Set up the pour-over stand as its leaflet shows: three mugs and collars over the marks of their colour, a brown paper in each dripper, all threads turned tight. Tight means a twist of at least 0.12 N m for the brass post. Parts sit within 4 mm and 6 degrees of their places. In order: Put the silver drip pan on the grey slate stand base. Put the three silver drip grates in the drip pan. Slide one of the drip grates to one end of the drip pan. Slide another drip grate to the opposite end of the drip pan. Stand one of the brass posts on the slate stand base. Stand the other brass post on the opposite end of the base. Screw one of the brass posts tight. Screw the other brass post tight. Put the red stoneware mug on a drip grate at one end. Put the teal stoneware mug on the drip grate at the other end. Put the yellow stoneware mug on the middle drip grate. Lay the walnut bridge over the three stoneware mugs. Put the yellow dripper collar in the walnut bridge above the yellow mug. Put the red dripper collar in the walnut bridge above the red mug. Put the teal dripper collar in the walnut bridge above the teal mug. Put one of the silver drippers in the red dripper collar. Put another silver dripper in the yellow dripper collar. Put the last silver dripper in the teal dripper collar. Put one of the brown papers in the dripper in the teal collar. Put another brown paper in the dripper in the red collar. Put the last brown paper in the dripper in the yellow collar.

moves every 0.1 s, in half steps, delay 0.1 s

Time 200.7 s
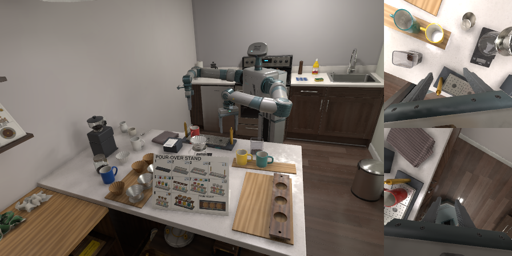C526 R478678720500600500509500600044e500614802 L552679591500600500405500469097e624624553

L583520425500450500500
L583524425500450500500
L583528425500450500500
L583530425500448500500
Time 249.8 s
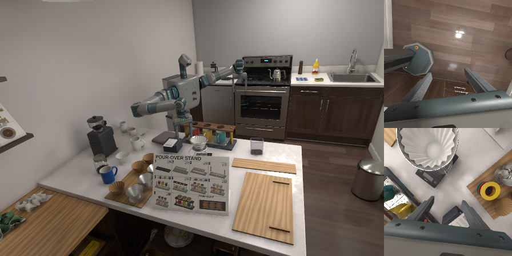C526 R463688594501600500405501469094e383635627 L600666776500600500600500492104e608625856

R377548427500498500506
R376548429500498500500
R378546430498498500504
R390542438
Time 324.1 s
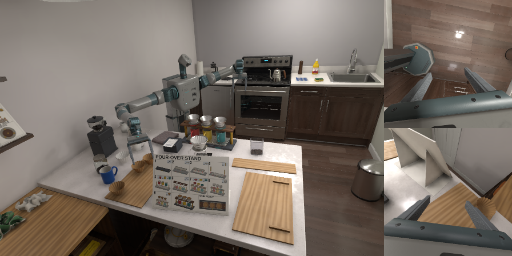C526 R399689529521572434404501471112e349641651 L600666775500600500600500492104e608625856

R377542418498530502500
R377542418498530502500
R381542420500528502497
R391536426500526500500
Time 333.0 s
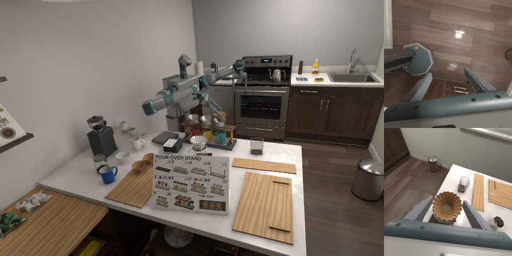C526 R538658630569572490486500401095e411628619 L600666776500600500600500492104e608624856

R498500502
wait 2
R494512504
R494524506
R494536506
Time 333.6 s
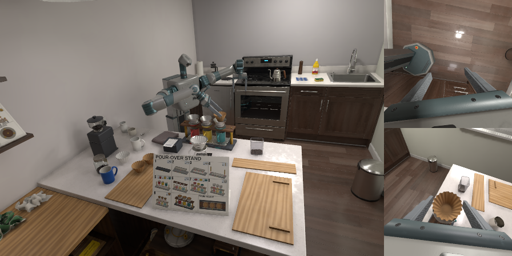C526 R538659630569572490486500401095e410629619 L600666776500600500600500492104e608624856

R496538504
R498536504
R498530502
R498522502
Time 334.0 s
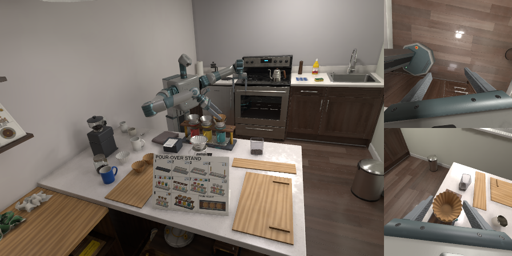C526 R538665631569572490486500401095e410632619 L600666776500600500600500492104e608624856

R498516502
R498508500
hold
hold
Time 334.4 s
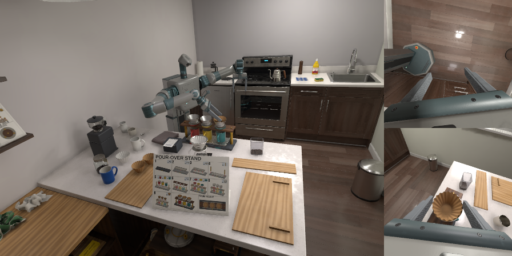C526 R538667631569572490486500401095e409633619 L600666776500600500600500492104e608624856

hold
R498498502500500500515
hold
hold
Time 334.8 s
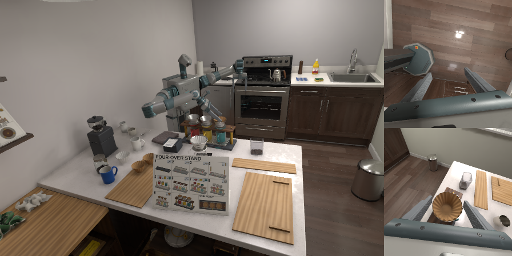C526 R538668630569572490486500401110e409633619 L600666776500600500600500492104e608624856

hold
R496492502
R490468499500498502500
R476444494500498504500e490472503
R439446480501496510500e457468511
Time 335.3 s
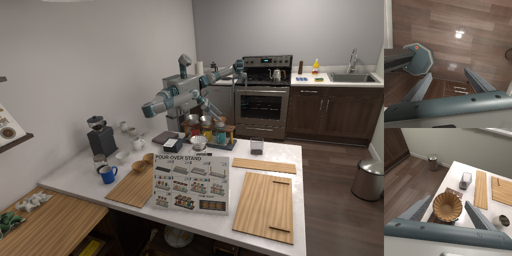C526 R536663630568573490486500401110e409632619 L601666776500600500600500492104e608624856

R400466467501494516500
R367490455503492520500
R353502450503490522500
R349514448502490524500
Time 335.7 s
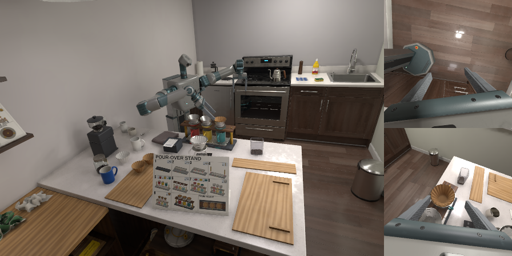C526 R520660624562578493490499401110e396630622 L600666776500600500600500492104e608625856

R351524450502490524500
R353532452500490524500
R353538450500490526500e415512536
R353544450500490526500
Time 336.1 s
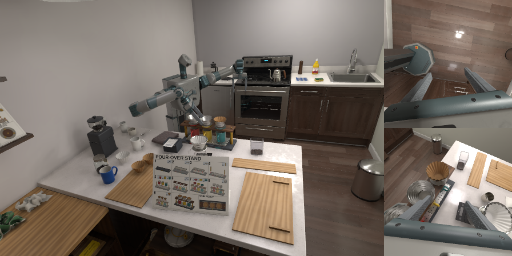C526 R494666615550586497496499400110e381633628 L600666776500600500600500492104e608625856

R355546450500490526500
R355550450500492524500
R357552452498492524500
R357554452498492524500
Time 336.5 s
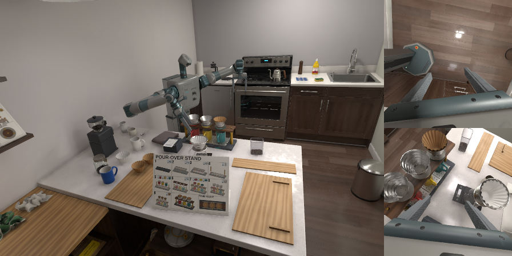C526 R474672608541591499501499400110e369635634 L600666775500600500600500492104e608624856

R359556452498492524500
R359556452498492524500
R359558452498492524500
R359558452498490524500
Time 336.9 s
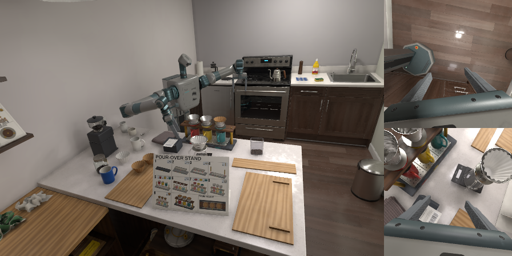C526 R452682600529596500506499400110e360638640 L600666775500600500600500492104e608624856

R359558452498490524500
R359558452498492524500
R361558452496492524500
R361558452496492524500
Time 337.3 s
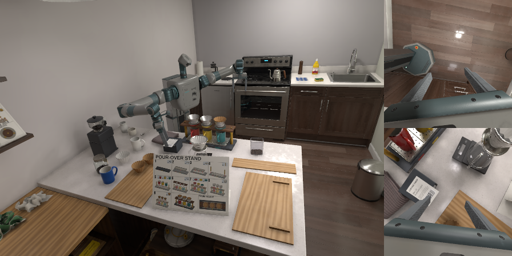C526 R430691592517599501511499401110e354640646 L600666775500600500600500492104e608624856

R363556453496492524500
R373552455499492522500
R386544462499494520500
R416532472499494516500
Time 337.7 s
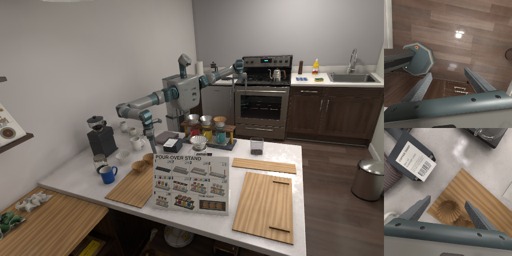C526 R408701584505600501516500401110e351640649 L600666775500600500600500492104e608624856

R443520482497496512500
R467510490
R482506495e498506500
R488502497e500506498
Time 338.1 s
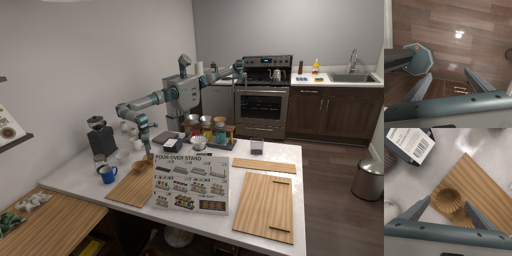C526 R402703582501600500517500402110e350640650 L600666775500600500600500492104e608624856

R492500499500500502500e500506498
Re500502498
hold
hold
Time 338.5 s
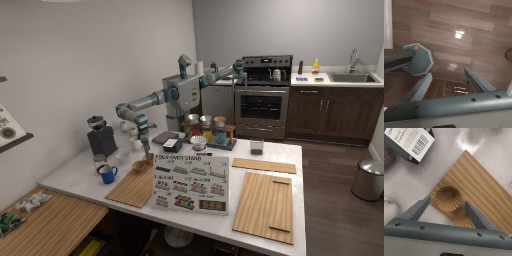C526 R401703582500600500517500402110e350641650 L600666775500600500600500492104e608625856

R500498502
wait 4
R502498504
hold
hold
hold
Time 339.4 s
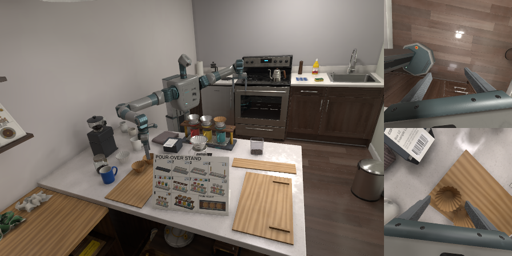C526 R401703582500600500517500402110e350641650 L600666775500600500600500492104e608625856

hold
R500512502
R502526500
R502534502
R502530502
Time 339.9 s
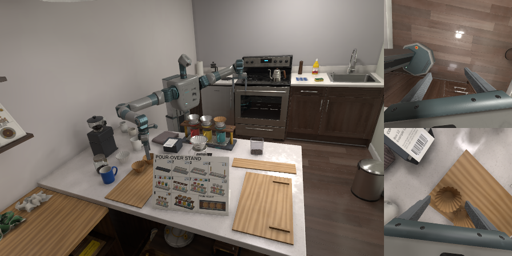C526 R402707582500600500517500402110e350641650 L600666775500600500600500492104e608625856

R500520502
R500512502
hold
hold
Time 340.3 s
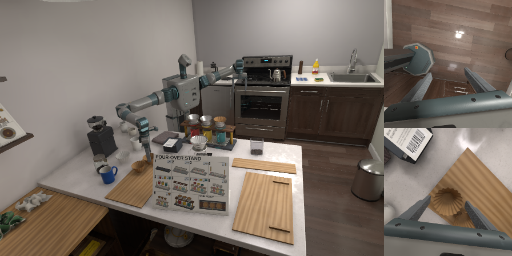C526 R402709582500600500517500402110e350641650 L600666775500600500600500492104e608625856

hold
R500498502500500500497
R498498502500500500496
hold
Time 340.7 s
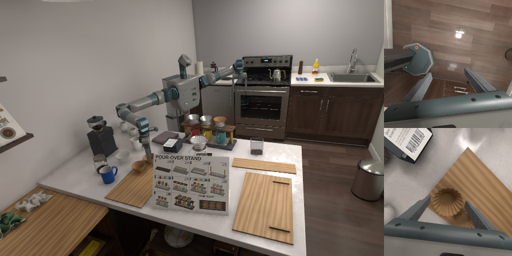C526 R402710582500600500517500402106e350641650 L600666775500600500600500492104e608625856

R500498502500500500497
hold
R500498502500500500497
hold
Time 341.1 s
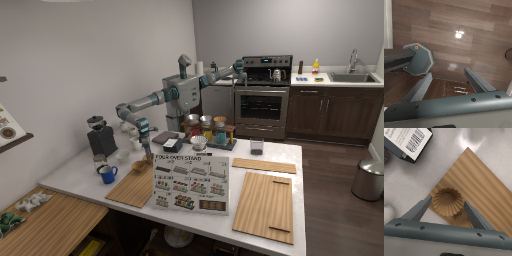C526 R402710582500600500517500402100e350641650 L600666775500600500600500492104e608625856

R500498504498500500497
hold
R500498504500500500497
hold
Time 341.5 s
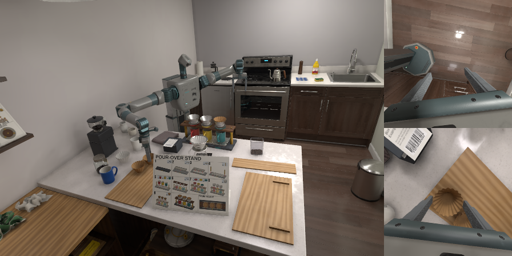C526 R402710582500600500517500402095e350641650 L600666775500600500600500492104e608625856

hold
R500492502
R498466502
R502432504
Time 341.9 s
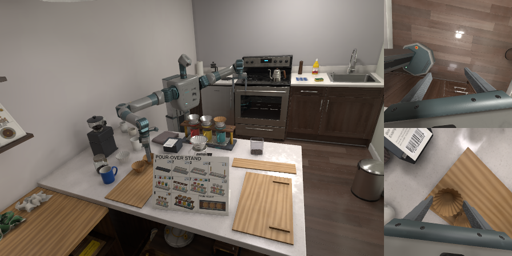C526 R402710582500600500517500402095e350641650 L600666775500600500600500492104e608625856

R515404515
R532388530
R557396552
R577408569
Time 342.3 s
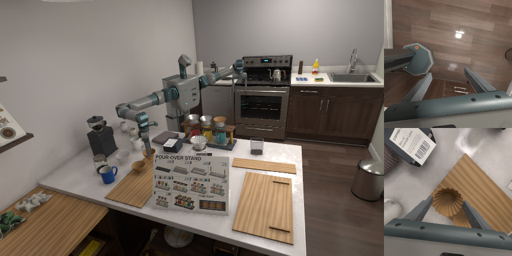C526 R405696584500600500517500402095e351640649 L600666775500600500600500492104e608625856

R591420582
R596424589500500500500
R598426589
R598426591
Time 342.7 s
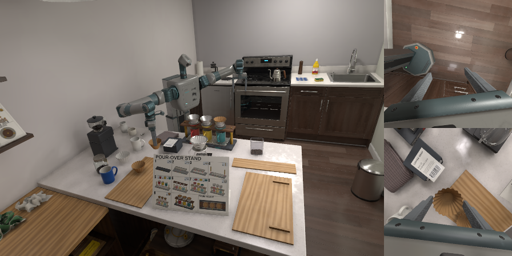C526 R420681598500600499517499402095e354639646 L600666775500600500600500492104e608625856

R598428591e551478457 Le500502498
R598428591
R600428591
R604428595
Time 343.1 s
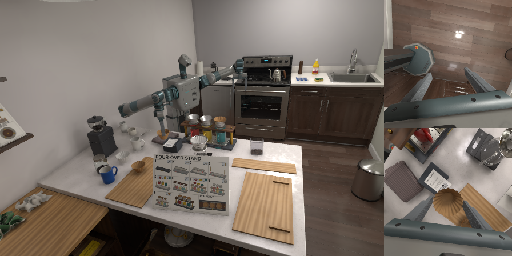C526 R434672610500600499517499401095e362636639 L600666775500600500600500492104e608625856

R602432593
R602436593
R604438593e598448450
R604442595e603442455
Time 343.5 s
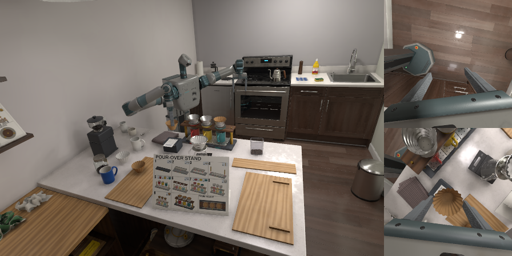C526 R450661624500600499517499401095e376630631 L600666775500600500600500492104e608625856

R606448597e603430463
R608456600e606424469
R610466600e608414479
R608478600e609420483
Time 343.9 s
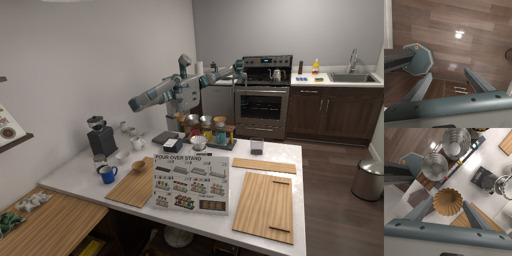C526 R467653638500600499517499402095e393618625 L600666775500600500600500492104e608625856

R602500593e607440485
R589522582e599458489
R562538556e569488489
R534544532e537506490
